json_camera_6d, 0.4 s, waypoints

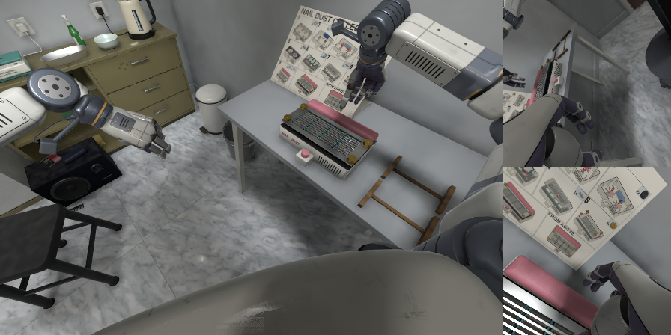R 302 -204 598, -16 72 67, 71 -39 59, 70, tips 15 5 124, 24 90 126, 6 89 125, -10 41 66, -21 39 60. L -266 -46 536, 7 32 95, -97 -22 14, 31, tips 15 -24 124, 24 -70 126, 6 -70 125, -10 -40 66, -21 -39 59. Base. Head -17 54. Camera 521, 0 -58 -81
{"right": {"position": [0.302, -0.204, 0.598], "rotation": [-0.687, -0.569, 0.451, 0.709, -0.389, 0.588], "gripper": 0.070, "thumb": [0.015, 0.005, 0.124], "index": [0.024, 0.090, 0.126], "middle": [0.006, 0.089, 0.125], "ring": [-0.010, 0.041, 0.066], "little": [-0.021, 0.039, 0.060]}, "left": {"position": [-0.266, -0.046, 0.536], "rotation": [-0.252, 0.922, -0.294, -0.965, -0.219, 0.141], "gripper": 0.031, "thumb": [0.015, -0.024, 0.124], "index": [0.024, -0.070, 0.126], "middle": [0.006, -0.070, 0.125], "ring": [-0.010, -0.040, 0.066], "little": [-0.021, -0.039, 0.059]}, "base": [0.000, 0.000, 0.000], "head": [-0.300, 0.949]}

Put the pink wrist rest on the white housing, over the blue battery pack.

{"right": {"position": [0.288, -0.167, 0.514], "rotation": [-0.688, -0.567, 0.453, 0.708, -0.388, 0.590], "gripper": 0.083, "thumb": [0.015, -0.003, 0.124], "index": [0.024, 0.095, 0.125], "middle": [0.006, 0.096, 0.125], "ring": [-0.010, 0.041, 0.066], "little": [-0.021, 0.039, 0.060]}, "left": {"position": [-0.266, -0.046, 0.536], "rotation": [-0.252, 0.922, -0.294, -0.965, -0.219, 0.141], "gripper": 0.031, "thumb": [0.016, -0.024, 0.124], "index": [0.023, -0.071, 0.126], "middle": [0.007, -0.069, 0.125], "ring": [-0.010, -0.040, 0.066], "little": [-0.021, -0.039, 0.059]}, "base": [0.000, 0.000, 0.000], "head": [-0.298, 0.949]}
